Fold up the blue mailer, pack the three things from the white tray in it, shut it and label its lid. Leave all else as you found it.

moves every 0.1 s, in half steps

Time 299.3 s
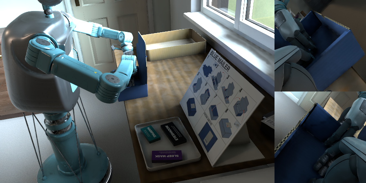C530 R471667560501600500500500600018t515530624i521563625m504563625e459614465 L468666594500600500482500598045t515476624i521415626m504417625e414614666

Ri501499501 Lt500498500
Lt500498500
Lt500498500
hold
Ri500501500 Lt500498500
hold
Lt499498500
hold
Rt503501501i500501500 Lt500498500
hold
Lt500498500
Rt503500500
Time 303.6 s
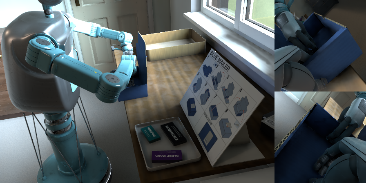C530 R471667560501600500500500600017t515530624i521563625m504563625e459614465 L468666596501600494481506598003t516451621i520433624m504432624e411614667

hold
R497524495 L503498495
R499518494 L505500495
R515516487500502500500 L518500489500500500500
R533512478i499502501 L537502481
R553512470500502500500 L553502472500502500500
R564512466500502500500t500498500 L561502470
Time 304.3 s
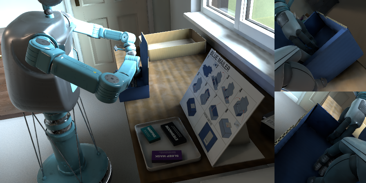C530 R477667556500600500501500600017t519531625i521564626m504563625e459613464 L474666593501600494482506598003t515450621i520433624m504431624e416616663

R569512463t498498500 L566502468500502500500
R569512463498502500500t497498500i500502500 L566502466
R569512463498504500500t496499500 L566502466
R566512466i500501500 L563502470500502500500
R557512473t496499500 L552502476
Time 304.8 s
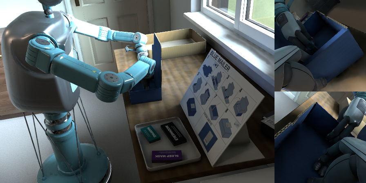C530 R494667548499600500503500600018t518530624i521565626m504563625e459611463 L491666585500600494484506599003t515450621i520432624m504431624e430618650

R541512478t496499500 L538502481
R523512486t495499500 L520502490
hold
Ri500499500
hold
R503510496t499502500i500497500m500498500
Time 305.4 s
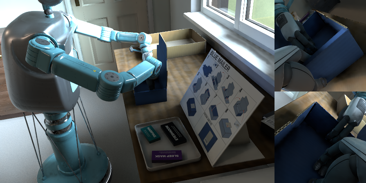C530 R499667545500600500503500600018t514530624i521564626m504563625e460611464 L496666582501600494484506599003t515450621i520432624m504431624e434618646

R503502496t500505500i500494500m500496500
R498490500498500498500m500495500
R482466511495496493500t501505500i500493499m500495500 Lt504478487i500517494m500511496
R466442526494494491500t501504500i500494500m500495500e513464495
R453436539492490488500t500504500i500495500m500495500
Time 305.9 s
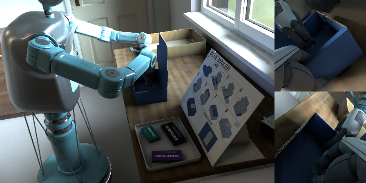C530 R494659548505600497500503600004t515537624i521556626m504556625e461607463 L496666582500600494484506599003t515450620i521432624m504431624e434618646

R447438550491490486500t500504500i500494500m500495500
R446442563491490486500t500504500m500495500
R449450571490490488500t500505500
R456462575494492491500t501507498i499494498m500498499
R464474574495494493500t502520492i498486494m500494497
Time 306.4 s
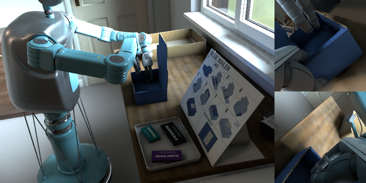C530 R482646566517598490493511599000t515542624i521551626m504550625e467599474 L496666582500600494484506599003t515450620i521432624m504431624e434618646

R479492565497496495500t503523490i498484493m500493496
R491508553t502515494i499488495m500495498
R497516534t501505498i500495498m500499500
R498516518t501500499i499499499m500501500
Rt501500499i500499499
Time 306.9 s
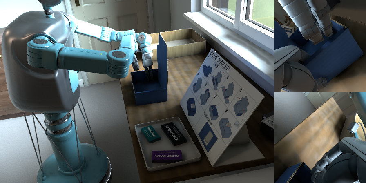C530 R479648576519598489491513599000t514542624i521551625m504550625e468599486 L496666582500600494484506599003t515450620i521432624m504431624e434618646

Rt501502499i500498499
Rm500499500
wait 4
R500500502
hold
hold
hold
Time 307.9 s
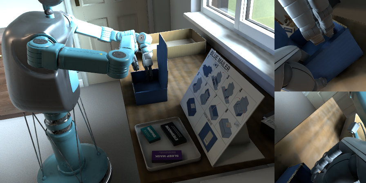C530 R479648576519598489491512599000t514542624i522551625m504549625e468600487 L496666582500600494484506599003t515450620i521432624m504431624e434618646

R500506500
R500510502
R500514502
R500516502e500502500
R500522500
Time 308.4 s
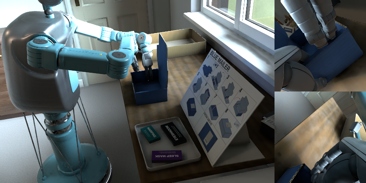C530 R479649577519598490491511599000t514540624i521549624m504549625e467600487 L496666582501600494484506599003t515450620i521432624m503431624e434618646

R500528500
R500532498t501504499
R501534496
Rt502505498i501505502
Rt502505498
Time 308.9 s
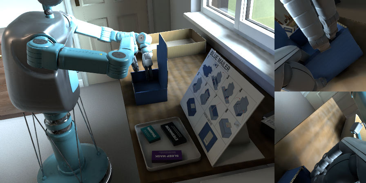C530 R479650578519598491491511599000t512537624i521543622m504549625e467601488 L496667582501600494484506599003t515449620i521432624m503431624e434618646

Rt504518493i500499500m501496498
Rt506531486i499491495m501492495
Rt507537481i499487492m501490494 Lt503484491i500513496m501509497
Rt508535482 Lt501494497i500504499m500503499
Rt508532484i499487494m501491495 Lt500501500i500499500m500499500
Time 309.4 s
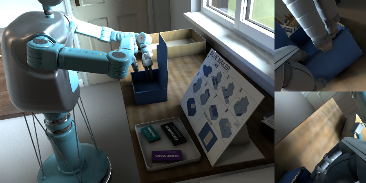C530 R479650579519598491491511599000t510542623i520542621m505549625e467601488 L496666582501600494484506599005t515450620i521431624m504430625e434618646

Rt508527488i499490496m500492496 L502500498t500501500i500499500
Rt507523491i499492497m500493496 Lt500502500i500499500m500499500
Rt506518493i500496498m500494497 Lt500502500i500498500m500498500
Rt506513496i499499500m501496498 Lt500502500
Rt505508498i499503501m501498499 Li500499500m500499500
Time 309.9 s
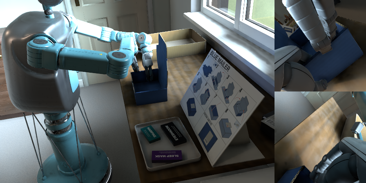C530 R479651578519598491491511599000t510542624i520540621m504550625e467601488 L496666582500600494484506599011t515454621i521428625m503427625e434618646

Rt505504500i500507503m501499500 Li500502500m500501500
Rt506507498i501505502m500498499 Li500503500m500503500
Rt506508498m500498500 Lt500501500i500504500m500504500
Rt505506499i501507503m500499500 L500500498t500512502m500504500
Rt506509498i500505502m500498499 L501500496t500512502
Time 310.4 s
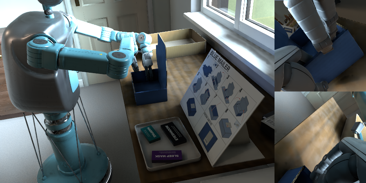C530 R479651578519598491491511599000t510540624i520540622m504550625e467601488 L495666582500600494484506599014t515460622i521432625m503431625e434618646

Lm500503500
R504528491t506510497 Lt500504501
R504530491t506511497i500504502 Li500502500
Rt506513496i500503501m501497499
Li500501500m501501499
Rt506514496i500502501
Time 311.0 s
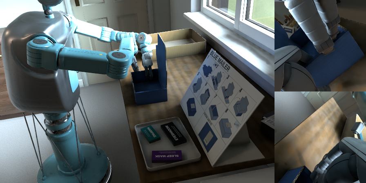C530 R479651578519598491491511599000t510541624i520541621m504550625e467601488 L495666581501600494484506599019t514466623i521433625m504432625e434618646

R504530491t507517494i500500501m500495498
Li500501500
Rt507515494i500501500m500496498
Rt506508498i501506503m500498500
R504524491t505503500i501511504m500504501 L502502500t501506500i500497500m500498500
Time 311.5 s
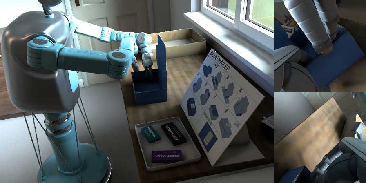C530 R479651578519598491491511599000t510541624i520540621m504550625e467601488 L495666581501600494484506599019t514467623i521433625m504432625e434618646

R504514489t504481504i502531508m499520505 L503502496t501508501i501496501m500497501
R504496482t505457501i503552506m499544503 L503502495t500508501m500497501e504494501
R505472475t506455499i503559503m499546501 L503500495i500499500m500499500
R508462453500502500500t502465495i502555497m501536496 L503500496t500503501
R512458423500504500500i498527493 Lt500502500
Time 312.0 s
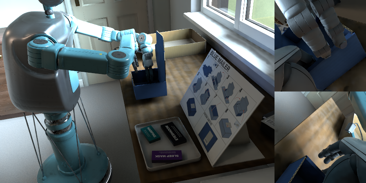C530 R480644570519598490492512599095t515493624i523604625m503602626e468598483 L496666581500600494484506599031t515476625i521430625m504430625e435618645

R513470396500516498500t500491498i498508497 L498492498
R517486387500532498500i499499500e481484394 L498476500
R519496387500544498500 L500454500
R521500388503552496500 L500434500
R521504386503556496500 L500426502
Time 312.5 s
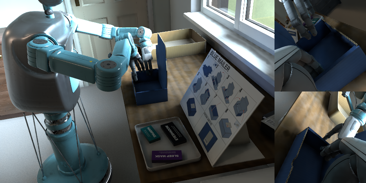C530 R485641540517597485528510596096t515487623i521606624m504606625e462595455 L496655580501600494484506599032t515477624i521430625m504430625e436614647

R521504386501556496500 L501426506
R521504388501556496500 L501436523496502499500
R523504388501556496500 L500454551490504498500
R525504387501554496500 L499470577486506499500
R529502388500550498500e445484440 L498480591484506499500
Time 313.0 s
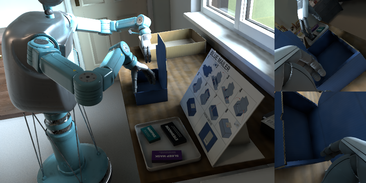C530 R491642510511597480571506570096t515488623i521606624m504606625e448595434 L496641593501599486487514598032t515477624i521430625m504430625e434609653

R537502387500546498500e448480446 L499486586486506497500
R545502389501542496500 L499490567490504498500
R551500388501538496500 L499496543494504501500
R551500388500536498500
R551502388500536498500 L500500502500500500500
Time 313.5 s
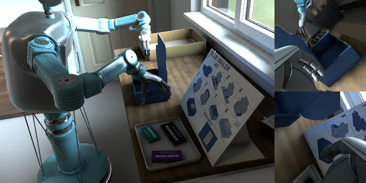C530 R503642480505597478592504539096t515488623i521606624m504606625e435591423 L495639605502598479491521597032t515477624i521430625m504430625e429608658

R553500388501536496500 L500500498
R553500388501536496500
R553500388500536498500
R553500388500536498500e496490497
R553500388501536496500
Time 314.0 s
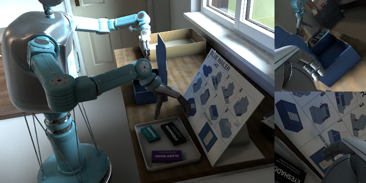C530 R517642450500598479600502507096t515488623i521606624m504606625e430589420 L495639605502598480490521597032t515477624i521430625m504430625e429608659

R545500399501532496500
R536502424500526498500
R524500452498516498500
hold
R501500496
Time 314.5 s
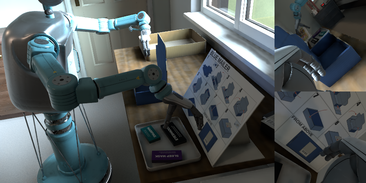C530 R524642435498598479600500491096t515488623i521606624m504606625e432590421 L495639605502598480490521597032t515477624i521430625m504430625e429608658

R500500502500500500500
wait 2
R500500500
B499500500
B491496500
B477490500
B465484500
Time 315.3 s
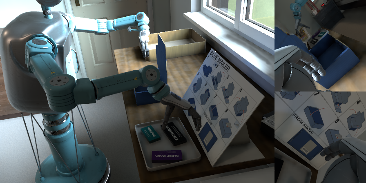C530 R520642433498598479600500491096t515488623i521606624m504606625e428590419 L492640603502598479490521597032t515477624i521430625m504430625e425608656

B462483500
B469486500
B483493500
hold
hold
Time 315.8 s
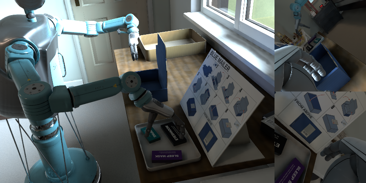C530 R507642426498598479600500490096t515488623i521606624m504606625e415590412 L478639595502598480490520597032t515477624i521430625m504430625e412608649

hold
hold
hold
hold
R498502500500488500500t500501500i500497501m500499500
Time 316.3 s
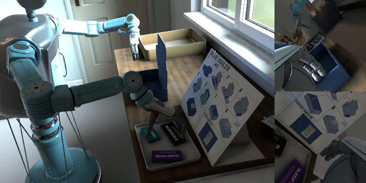C530 R507642426498598479600500490096t515488623i521606624m504606625e416590412 L479640596502598480490521597032t515477624i521430625m504430625e413608649

R496506501500472500500t500506502i500488502m500493500
R492510500500456500500t500512501i500483501m500488500
R490514500500446500500t500515501i500486501m500488500
R490514500500440500500t500511500i500490500m500488500
R492514500500438500500t500510500m500489500
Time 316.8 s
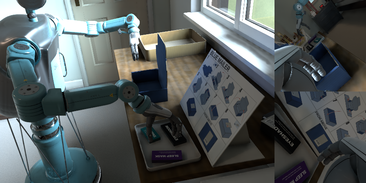C530 R505645426506598480595500530072t515503625i521587626m504592625e411589409 L479639595502598480490521597032t515477624i521430625m504430625e413608649

R492514500500438500500t500504500m500495500
R490514500500438500500t500504500m500496500
R490514500502438500500t500503500i500497500m500499500
R491514502500438500500t500513499i500490499m500495499
R491514502500438500500t500501500i500499500m500499500
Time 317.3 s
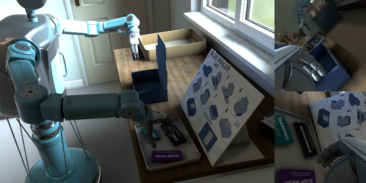C530 R503648427516598487564500577056t515512625i521580625m504584625e412592410 L479640595502598480490521597032t515477624i521430625m504430625e413608649

R492514500500438500500i500504500
R492514500500438500500
R492514500500440500500
R494510501500450500500
R496508499498464500500
